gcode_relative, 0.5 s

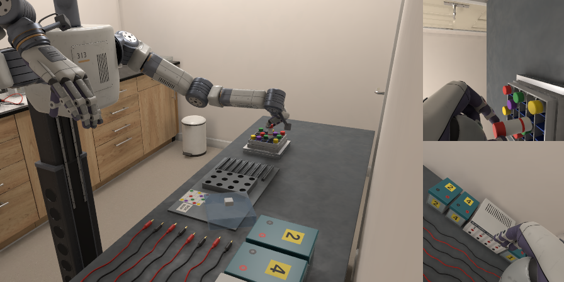R 444 -375 422, 0 0 -100, 100 0 0, 96, tips 15 -12 123, 21 106 124, 4 106 125, -13 107 122, -28 104 102. L 588 494 140, -59 35 -72, -51 -86 0, 8, tips 15 -30 124, 16 -61 126, 7 -44 66, -10 -42 59, -22 -41 53. Base. Camera 985 -832 632, -42 82 -38, 89 45 -1

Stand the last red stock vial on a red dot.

T2 G91 G1 X0.0 Y-0.3 Z-20.4 A1.5 B1.0 C-0.4 S0.0
